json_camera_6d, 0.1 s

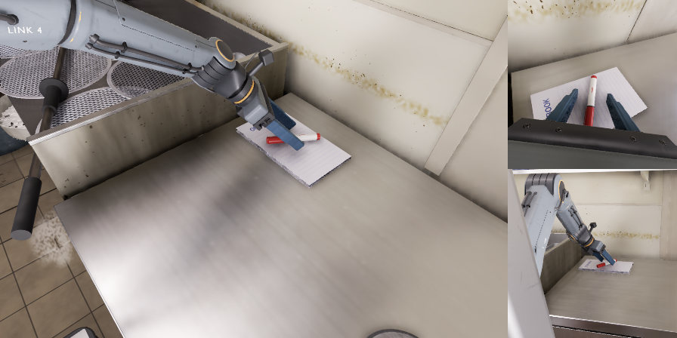R 97 -87 806, 67 44 60, 15 70 -70, 70. Camera 545, 3 -70 -71
{"arm": {"position": [0.097, -0.087, 0.806], "rotation": [0.727, -0.557, -0.401, 0.154, 0.702, -0.696], "gripper": 0.070}}

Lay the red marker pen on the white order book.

{"arm": {"position": [0.091, -0.101, 0.782], "rotation": [0.723, -0.554, -0.413, 0.154, 0.712, -0.685], "gripper": 0.070}}
